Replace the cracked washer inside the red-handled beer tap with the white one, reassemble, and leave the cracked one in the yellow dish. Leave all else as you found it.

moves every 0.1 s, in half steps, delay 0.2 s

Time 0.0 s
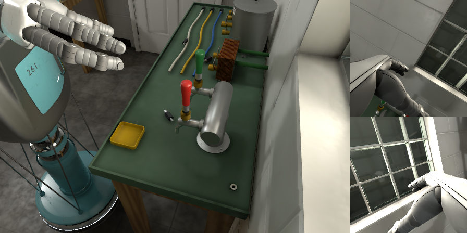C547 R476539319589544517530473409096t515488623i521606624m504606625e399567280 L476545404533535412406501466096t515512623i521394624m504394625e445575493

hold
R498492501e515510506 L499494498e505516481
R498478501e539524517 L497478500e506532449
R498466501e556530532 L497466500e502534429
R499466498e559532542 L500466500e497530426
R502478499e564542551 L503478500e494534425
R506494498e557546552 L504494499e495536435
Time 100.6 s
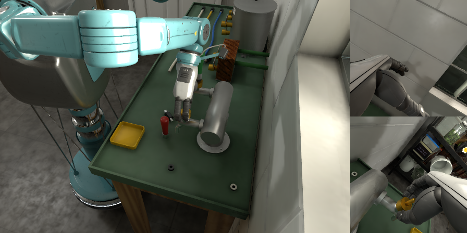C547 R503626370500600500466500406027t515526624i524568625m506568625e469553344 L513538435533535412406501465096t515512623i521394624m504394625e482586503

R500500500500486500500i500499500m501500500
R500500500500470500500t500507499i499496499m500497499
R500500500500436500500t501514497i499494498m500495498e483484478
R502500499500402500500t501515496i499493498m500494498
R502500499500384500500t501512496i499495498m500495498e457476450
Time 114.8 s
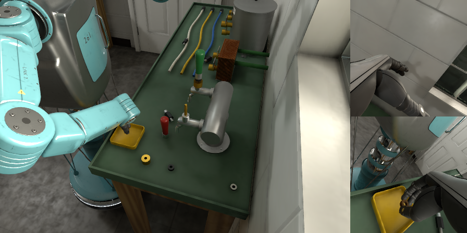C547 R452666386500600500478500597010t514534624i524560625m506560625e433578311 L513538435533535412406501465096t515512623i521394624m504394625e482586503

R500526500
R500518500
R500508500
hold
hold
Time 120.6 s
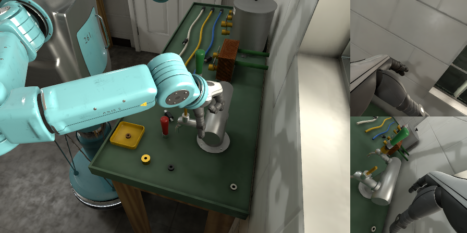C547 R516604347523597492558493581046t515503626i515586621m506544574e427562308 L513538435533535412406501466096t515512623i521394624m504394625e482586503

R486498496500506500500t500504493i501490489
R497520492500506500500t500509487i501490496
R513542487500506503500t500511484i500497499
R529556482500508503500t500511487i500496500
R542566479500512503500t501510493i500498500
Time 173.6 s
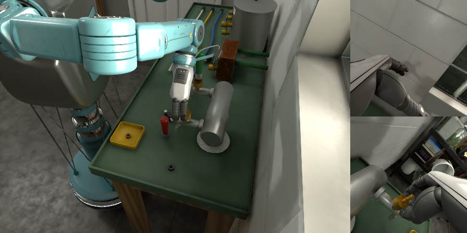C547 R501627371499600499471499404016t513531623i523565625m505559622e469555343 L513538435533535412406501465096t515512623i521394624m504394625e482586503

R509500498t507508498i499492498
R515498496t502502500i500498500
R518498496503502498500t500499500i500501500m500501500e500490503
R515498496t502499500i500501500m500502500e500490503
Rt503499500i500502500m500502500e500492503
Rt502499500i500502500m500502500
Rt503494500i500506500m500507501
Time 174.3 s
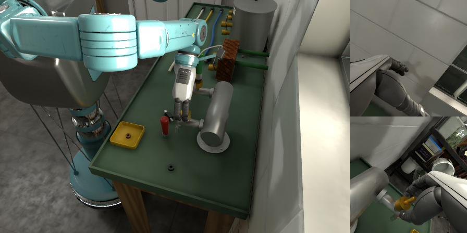C547 R503627370500600500470500405023t511527624i524568626m505563623e469554344 L513538435533535412406501465096t515512623i521394624m504394625e482586503

Rt504493500m501509501
Rt504493501i500503500m501511502
Rt502497501m501505502
R500500500m501501501
Rt500501500
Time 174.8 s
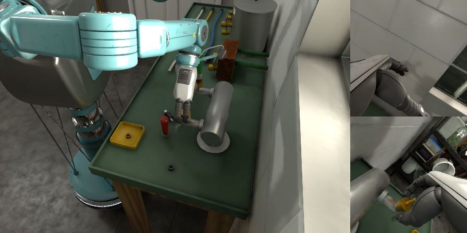C547 R503627370500600500470500405039t515520624i524573626m506574625e469553344 L513538435533535412406501465096t515512623i521394624m504394625e481586503

R500496500e500488503
R500486500
R500470500
R500452500e489464499
R499436498500498500500e487448506
R496420495500490500500e476442496
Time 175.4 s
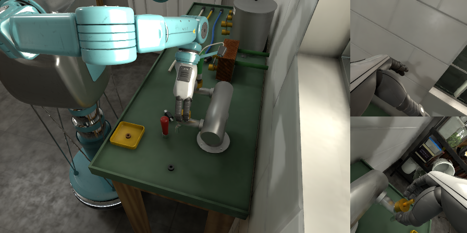C547 R503623370500600500470500405037t515520624i524573626m507573625e467548344 L513538435533535412406501466096t515512623i521394624m504394625e482586503

R490424487500480500500e466446483
R480456472500470500500e460464466
R474500457498460501500
R471544451500448500500
R472574456500438500500
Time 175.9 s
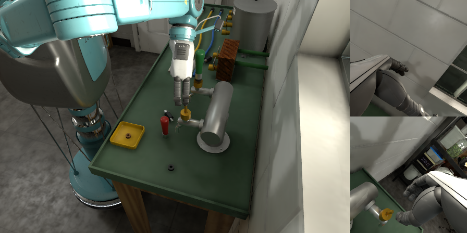C547 R500607366500600500488500401037t515520624i524573626m507573625e458538337 L513538435533535412406501466096t515512623i521394624m504394625e482586503

R474590464500432500500e459556433
R479596471500430500500e455580431
R484598477500430500500e449596433 Le500498500
R488600482500430500500e441594442
R492600486502432499500e437586453
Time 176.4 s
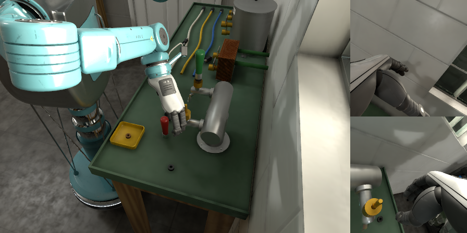C547 R494629356499600500546501411037t515520624i524573626m507573625e447555319 L513538435533535412406501466096t515512623i521394624m504394625e482586503

R494600489502432499500e435578463
R495598491500434497500e440564473
R498592491500442497500e456548484
R499576496502458499500e478536495
R502554499502476499500
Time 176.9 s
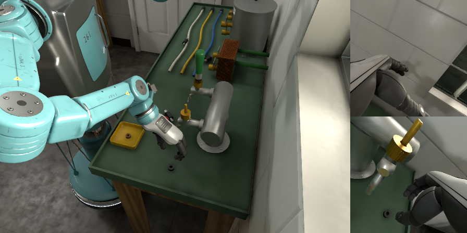C547 R491658353499600500592501460037t515520624i524573626m507573625e432574310 L513538435533535412406501466096t515512623i521394624m504394625e482586503

R502528499500490500500
hold
hold
hold
Rt500498500i500503500m499498499
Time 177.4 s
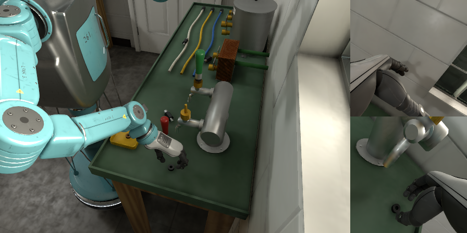C547 R491665352499600500596501471037t515520624i524573626m507573625e431577310 L513538435533535412406501465096t515512623i521394624m504394625e482586503

Rt499490502i498512502m499486491
Rt500479501i496524501m498477476
Rt500472499i493527498m500474460
Rt501477497i494520496m502485461
Rt500486497i495510497m501494477
Rm500498492
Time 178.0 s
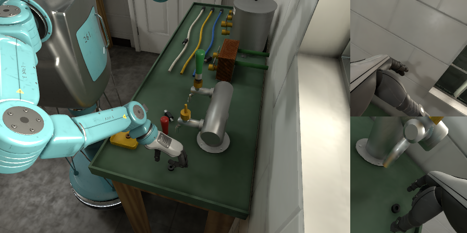C547 R492665352499600500596501470067t515491624i517603625m506544582e431577310 L513538435533535412406501465096t515512623i521394624m504394625e482586503

Rm500500495
Rt500504501i500499500m500500496
R500502500t500511501i500494501
R500504500t500515501i500489502
R500508500t500513497i500486498
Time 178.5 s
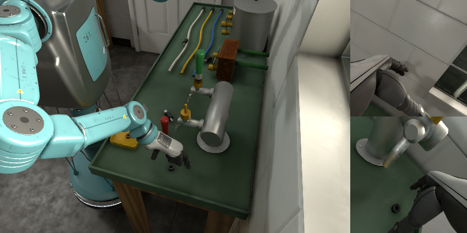C547 R492665352499600500596501470065t515492624i515603624m506544575e431577310 L513538435533535412406501465096t515512623i521394624m504394625e482586503

R500510500t500511492i500486494
R500512500t501513483i500488488
R500514500500500497500i501489484
R499516498t500510490i501490489
R499516498t500510496i501490494
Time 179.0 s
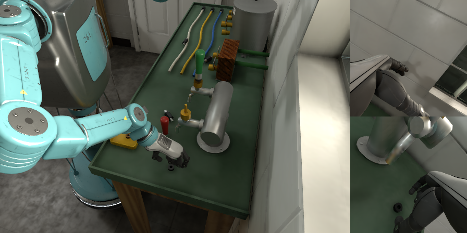C547 R492668353500600500596500470032t517514610i515580614m506543574e432578311 L513538435533535412406501465096t515512623i521394624m504394625e482586503

R500516500t500501499i500501500
R500516500t500499499i500499499
R500514500t500501500i500497500
R500514500
R500512500t501504500
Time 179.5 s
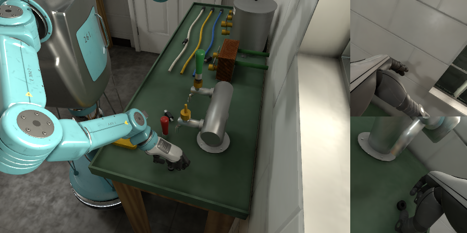C547 R491672352500600500596500471023t516520607i517572608m506543574e434580311 L513538435533535412406501465096t515512623i521394624m504394625e482586503

R500512500t500502500
R502510499t501503499i501496498m500500499
R500508500t500501500i500500499m500501500
R500508500i500501500m500501500
R500508500i500502501m500500501
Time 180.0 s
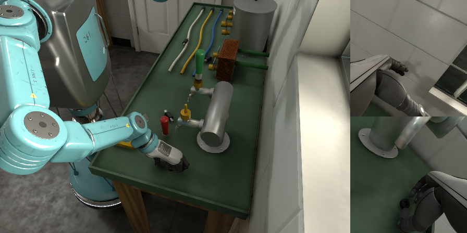C547 R491675352500600500596500471017t517524606i517569607m506544574e435582312 L513538435533535412406501465096t515512623i521394624m504394625e482586503

R500508500
R500506500
R500506500
hold
R500504500m500500499
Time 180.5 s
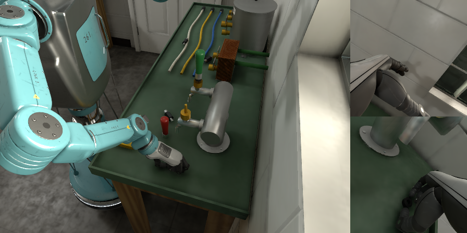C547 R491677352500600500596500470018t517524607i517570608m506544575e435583313 L513538435533535412406501465096t515512623i521394624m504394625e482586503

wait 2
Rt501504500i500496500
Rt501510500i501491501
Rt501512500i501488501
Ri501490501
Rt500502500i500500499
Rt500496498i500498498
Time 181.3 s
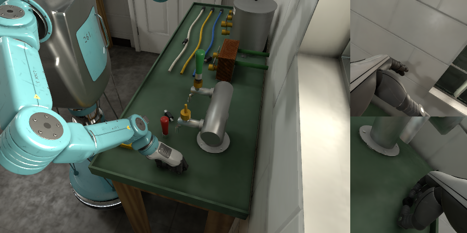C547 R492677352501600500596499470006t517531607i518562608m506544574e435583313 L513538435533535412406501465096t515512623i521394624m504394625e482586503

Rt500499497i501496497m500500497
Rt500501497i501494497
R498498501i501496498m500500497
R500486500t501505499i501494499m500500497
R502468499500498500500m500500497
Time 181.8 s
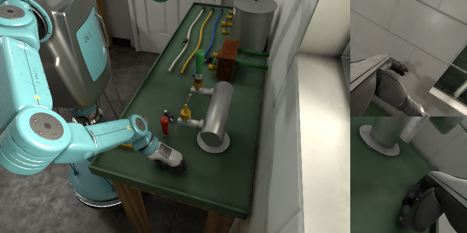C547 R491677352501600500596500470007t517530605i518561607m506544571e435583313 L513538435533535412406501465096t515512623i521394624m504394625e482586503

R502446499500490500500i501493498m500500497e479468486
R501428502500478500500t500505498m500500497
R500414503500464500500
R498406501500452503500m500500497
R500404500500444503500
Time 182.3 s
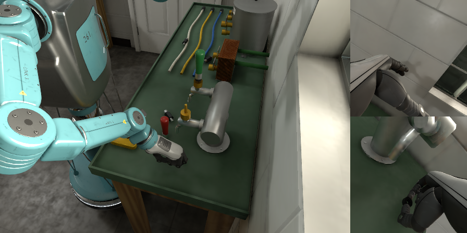C547 R492664352500600500598500482006t518531607i518561608m506544567e427574308 L513538435533535412406501466096t515512623i521394624m504394625e482586503

R503404500500438500500
R504404502500438500500t500504497m500501498
R502406503500438500500
R502404503500436500500
R504398505500432500500
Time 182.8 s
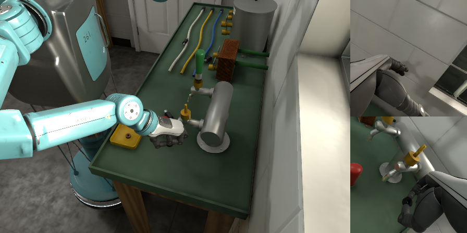C547 R492638353500600500594500534006t518531607i518561608m506544564e411569305 L513538435533535412406501466096t515512623i521394624m504394625e482586503

R503396508501430502500
R502396509500430503500
R502396509500432503500
R505396509500432503500
R506396511501430502500
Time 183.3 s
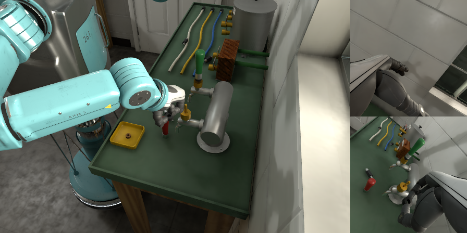C547 R493607354500600500551500586006t518531607i518561608m506545563e417563306 L513538435533535412406501465096t515512623i521394624m504394625e482586503

R507396512500430500500
R508398514498432501500e581446538
R509398518497432502500e581440548
R512400521498434501500e584440558
R516406523498436501500
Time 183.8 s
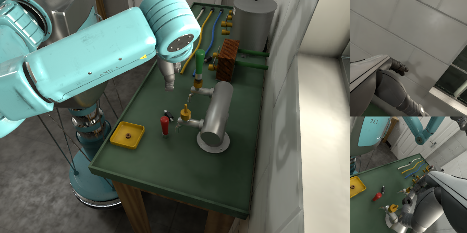C547 R495582357500600501496499600006t518531607i518561608m506545563e437551314 L513538435533535412406501465096t515512623i521394624m504394625e482586503

R518426529498444501500
R522456534498454501500
R521504532498458501500e548486551
R518548529498454501500e537494540
R516578523500444500500e532504534
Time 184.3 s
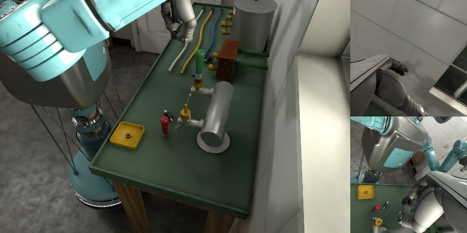C547 R499563365500600500447500585006t518531607i518561608m506545563e455541330 L513538435533535412406501465096t515512623i521394624m504394625e482586503

R512596518500438500500e532514531
R508604514499434498500e532522528
R507606509499432498500e530524528
R505606506500434500500e526526526
R504604505500436500500e527532524
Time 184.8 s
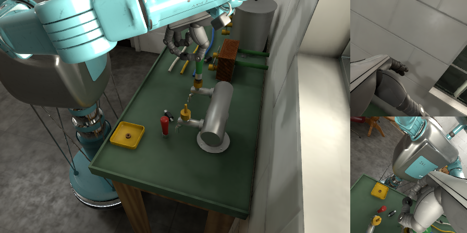C547 R503586370500600499410500544006t518531607i518561608m506545563e463545339 L513538435533535412406501465096t515512623i521394624m504394625e482586503

R502600503500446500500e522536515
R501590502502460499500e515536509
R498576501502474499500e508530504
R500558500500486500500
R500534500
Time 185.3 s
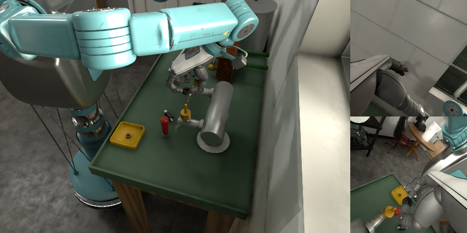C547 R503614371499600500400500495006t518531607i518561608m506545563e469554343 L513538435533535412406501465096t515512623i521394624m504394625e482586503

hold
hold
R500498500
hold
hold
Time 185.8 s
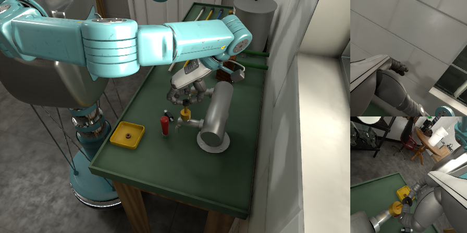C547 R503619371499600500400499493006t518531607i518561608m506545563e469556344 L513538435533535412406501465096t515512623i521394624m504394625e482586503

R500500500
R500502500i501492496
R500506500500500497500
R500508500
R500510500500500500500
R500510500
R500510500
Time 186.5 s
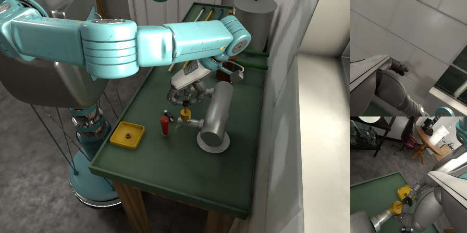C547 R503620371500600500400500493006t518531607i518561608m506545563e469557343 L513538435533535412406501465096t515512623i521394624m504394625e482586503

R500510500
R500510500
R500510500
R500510500
R500510500
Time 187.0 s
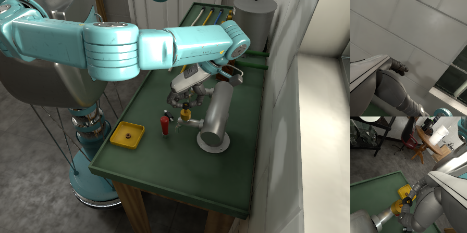C547 R503623371500600500400500493006t518531607i518561608m506545563e469559343 L513538435533535412406501465096t515512623i521394624m504394625e482586503

R500510500
R500510500
R500510500
hold
R500500500
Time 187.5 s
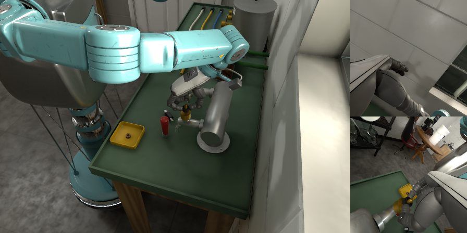C547 R503625371500600500400500493007t518531607i518561608m506545563e470560344 L513538435533535412406501465096t515512623i521394624m504394625e482586503

hold
hold
hold
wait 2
R502500499500514500500
R502500499500534500500
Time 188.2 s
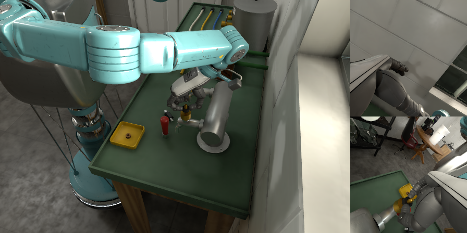C547 R503625371500600500400500493007t518531607i518561608m506545563e470560343 L513538435533535412406501465096t515512623i521394624m504394625e482586503

R503500500500570500500
R503502500500602500500t499503498e470506452
R504502499502616499500
R503500498500618500500e439498426
R503500498500618500500
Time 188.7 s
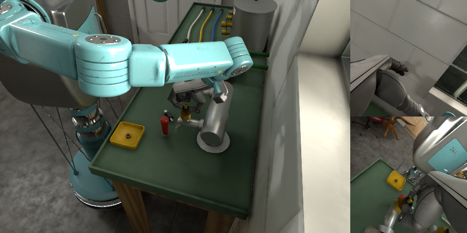C547 R504625371500600500419500559007t518531607i518561608m506545563e463562334 L513538435533535412406501466096t515512623i521394624m504394625e482586503

R503502498500618500500e419488427
R502502496502620499500
R502502496502616499500
R500500497502602499500e431486458
R500502497500586500500
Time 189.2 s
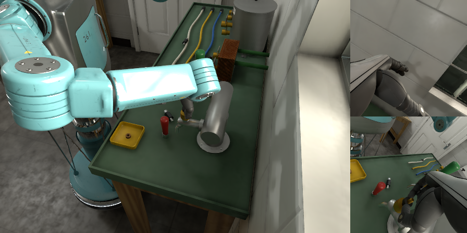C547 R504626370500600499525501597007t517531607i518561608m506545563e443560315 L513538435533535412406501466096t515512623i521394624m504394625e482586503

R500502497500578500500
R499502498500572500500e469492486
R499502498500570500500e478508489
R499502498501568502500e486524488
R497502500501572502500e495532494 Le500500500
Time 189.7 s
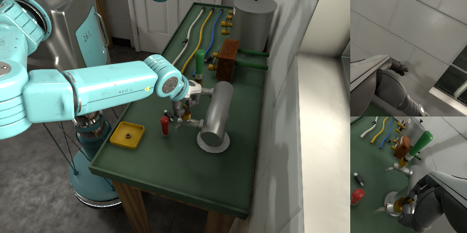C547 R504626370500600499581501558007t517531607i518561608m506545563e432557311 L513538435533535412406501466096t515512623i521394624m504394625e482586503

R499502498500582500500
R499502498500592500500
R497502500500602500500
R497502500500612500500
R498502501500618500500
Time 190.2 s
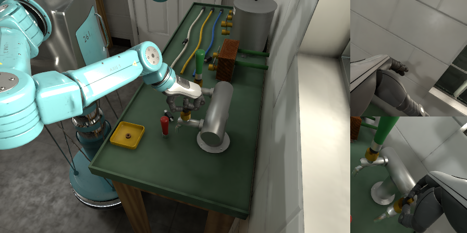C547 R503626370500600501598501479007t517531607i518561608m506545563e438561313 L513538435533535412406501465096t515512623i521394624m504394625e482586503

R498502501498620501500e598498572
R498502501498622501500
R497502502498620501500e578484581
R498502504500620503500e564454584
R498502504498618504500e552450581
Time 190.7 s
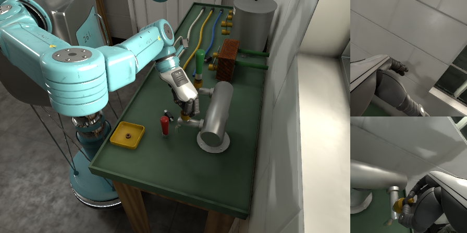C547 R503626370501600501525501403007t517531607i518561608m506545563e461560331 L513538435533535412406501465096t515512623i521394624m504394625e482586503

R500500503500594503500e534466562
R500500503498560501500
R500500503500530500500
hold
R501500502501502502500
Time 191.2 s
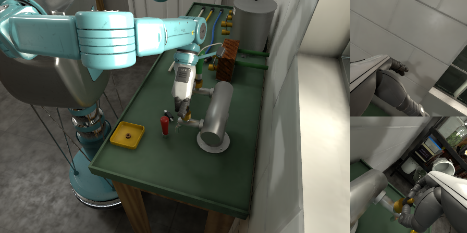C547 R503626370501600500466500406007t517531607i518561608m506545563e469553344 L513538435533535412406501465096t515512623i521394624m504394625e482586503

hold
Rt501503498i502493496
Rt500501499i500497498
R500502500500496500500t500499500i500501500
R500500500500488500500
R500500500500476500500t500498500i500502500
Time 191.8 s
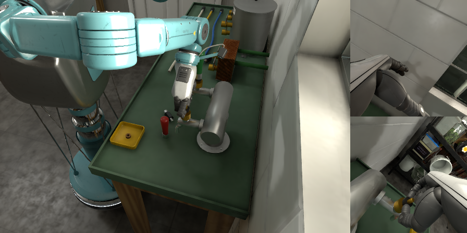C547 R503626370501600500466500406007t517531607i518562608m506545563e469553344 L513538435533535412406501465096t515512623i521394624m504394625e482586503

R500502497500442500500t500497500i500502500e485482484
R500502497500406500500t499495500i499505500m500500501
R500500497500386500500i499505500m500499505
R500500497500382500500t500498500m500500506e445488434
R502500499500382500500t501501500i500501500m500500506e431508420
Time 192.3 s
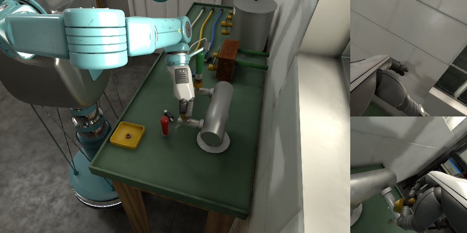C547 R503626370500600501529500404015t516526607i517567608m506544564e463549336 L513538435533535412406501466096t515512623i521394624m504394625e482586503

R503500500500382500500m500500506e417530412
R502500499500382500500m500499505e402544409
R503500498500382500500
R503498498500392500500m500500502
R504500499502408499500
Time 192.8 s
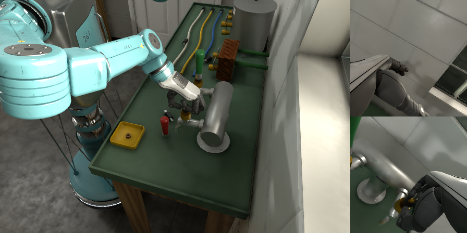C547 R503626370499600500599501483014t517526607i517568608m506543573e441556315 L513538435533535412406501466096t515512623i521394624m504394625e482586503

R504500499502418499500i500500499e465500485 Le501500502
R503500498500424500500
R503498500500428500500
R503500500500432500500e503518498
R503502500500430500500
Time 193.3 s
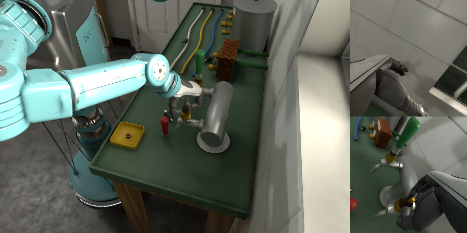C547 R504626370499600499579501561014t517527607i517568607m506544574e432557311 L513538435533535412406501465096t515512623i521394624m504394625e482586503

R500502500500424500500
R501498504502420499500
R499500506500412500500
R500500503500396500500
R500500503500384500500e585508555
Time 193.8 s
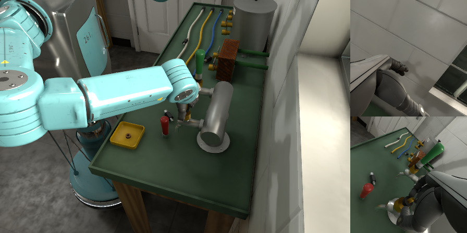C547 R504626370500600499516501599014t517527607i517568607m506544574e440562314 L513538435533535412406501465096t515512623i521394624m504394625e482586503

R498500504500380500500
R498500504500380500500e583502575
R497502502498380501500
R498500501497380500500e564496577
R497500500497380500500
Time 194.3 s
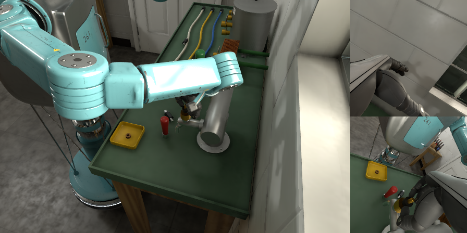C547 R504626371500600501419499558014t517527607i517568607m506544574e462564331 L513538435533535412406501465096t515512623i521394624m504394625e482586503

R499500498497396500500
R499500498497428500500e516490530
R499500498499458498500
hold
hold
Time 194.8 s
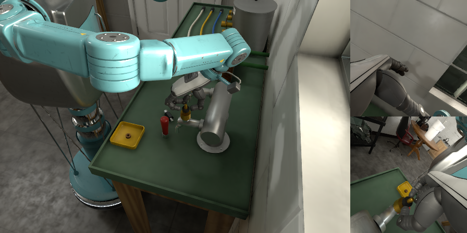C547 R503626371500600501400500494014t517527607i517568607m506544574e469563343 L513538435533535412406501465096t515512623i521394624m504394625e482586503

hold
Rt500505500i500495501
Rt500510500i501490501
R500500500500502500500t500501499i500499499
R500500500500504500500t500502498i500499498m500500498
R500500500500504500500t501504497i501498497m500500497
